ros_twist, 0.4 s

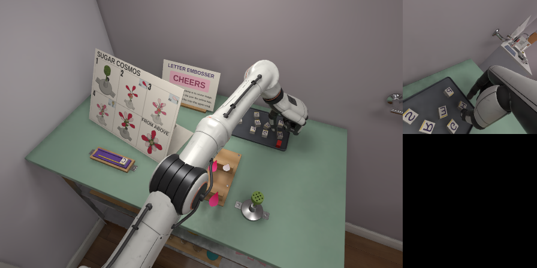R 854 -263 938, 0 0 -100, 33 -94 0, 15, tips 21 41 177, 22 92 178, 9 62 106, -14 57 94, -30 56 84. Base. Camera 194 -188 1634, 58 23 -78, 37 -93 0

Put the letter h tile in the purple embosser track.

twist: {linear: {x: 0.000, y: -0.003, z: -0.009}, angular: {x: 0.00, y: 0.00, z: 0.00}}
gripper: {position: 0.015}
thumb: {thumb_x: 0.000, thumb_y: 0.000, thumb_z: 0.000}
index: {index_x: 0.000, index_y: 0.000, index_z: 0.000}
middle: {middle_x: 0.000, middle_y: 0.000, middle_z: 0.000}
ring: {ring_x: 0.000, ring_y: 0.000, ring_z: 0.000}
little: {little_x: 0.000, little_y: 0.000, little_z: 0.000}
cmd_vel: {linear: {x: 0.000, y: 0.000}, angular: {z: 0.000}}
